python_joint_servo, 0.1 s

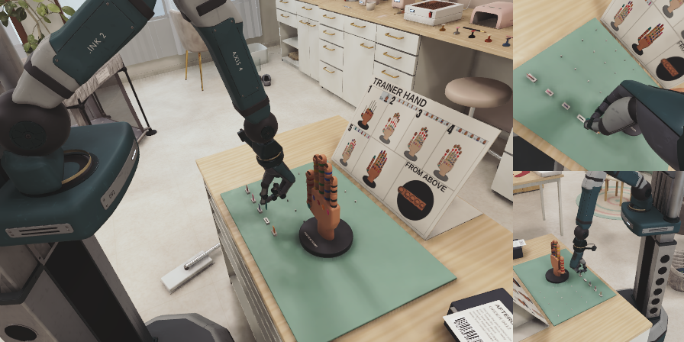R joints -24 49 116 5 2, 428 182 83, -43 -17 -89, 82 33 -46, 0, tips 20 32 126, 19 43 117, 5 40 63. Torso joints 718. Base. Camera 465 -512 685, -7 81 -58, 99 0 -12
arm.servo_j([-0.420, 0.859, 2.033, 0.087, 0.036])
arm.gripper.move(0.000)
arm.move_thumb(0.020, 0.032, 0.126)
arm.move_index(0.019, 0.043, 0.117)
arm.move_middle(0.005, 0.040, 0.063)
torso.move(0.718)
base.move(0.000, 0.000, 0.000)

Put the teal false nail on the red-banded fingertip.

arm.servo_j([-0.409, 0.726, 2.060, 0.186, 0.025])
arm.move_thumb(0.020, 0.041, 0.124)
arm.move_index(0.020, 0.041, 0.115)
arm.move_middle(0.005, 0.040, 0.064)
